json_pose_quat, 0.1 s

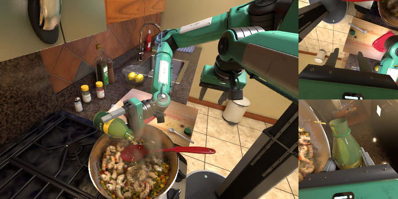R 649 -227 202, 97 21 -8, 11 -12 99, 60. L 313 -162 285, -23 -25 -94, 74 -67 0, 52. Camera 691 108 558, -38 -71 -59, -91 41 8
{"right": {"position": [0.649, -0.227, 0.202], "rotation": [0.388, 0.501, 0.539, 0.554], "gripper": 0.060}, "left": {"position": [0.313, -0.162, 0.285], "rotation": [0.069, 0.899, 0.402, -0.159], "gripper": 0.052}}

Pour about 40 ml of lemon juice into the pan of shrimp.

{"right": {"position": [0.649, -0.227, 0.198], "rotation": [0.338, 0.543, 0.515, 0.571], "gripper": 0.050}}
